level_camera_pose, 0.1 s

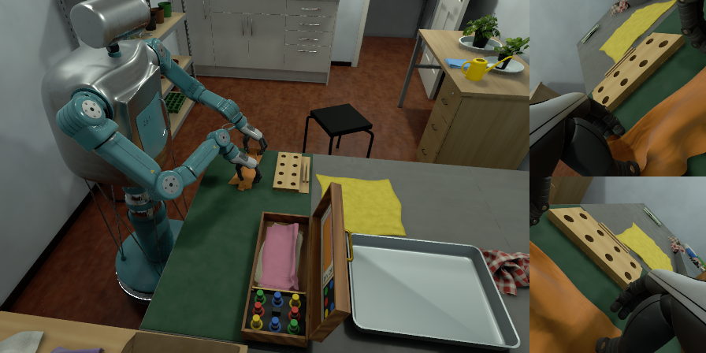R -63 894 1013, 1 100 0, 99 -1 -13, 38, tips 15 20 124, 21 73 125, 4 73 125. L -44 893 1199, 1 100 0, -99 1 13, 39, tips 15 -20 124, 21 -74 125, 4 -74 125. Base. Camera 927, 0 66 75, 100 0 0
R484723503501600500599499487038t500500500i500500500m500500500 L489723550501600500401501513039t500500500i500500500m500500500 B500500500

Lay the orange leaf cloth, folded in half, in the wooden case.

R484724503501600500599499487039i500501500
